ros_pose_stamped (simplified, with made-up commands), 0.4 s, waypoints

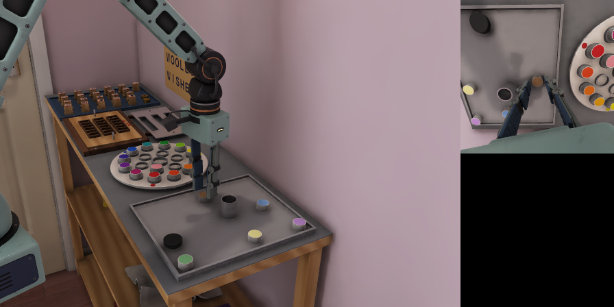R 495 -57 49, 0 0 -100, 0 100 0, 36. Camera -102 -724 568, 64 63 -44, 71 -70 3
pose: {position: {x: 0.4955, y: -0.0568, z: 0.0490}, orientation: {x: -0.001, y: -1.000, z: -0.001, w: 0.001}}
gripper: {position: 0.0363}

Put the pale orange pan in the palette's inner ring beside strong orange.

pose: {position: {x: 0.4951, y: -0.0566, z: 0.0362}, orientation: {x: -0.009, y: -1.000, z: 0.000, w: 0.002}}
gripper: {position: 0.0163}
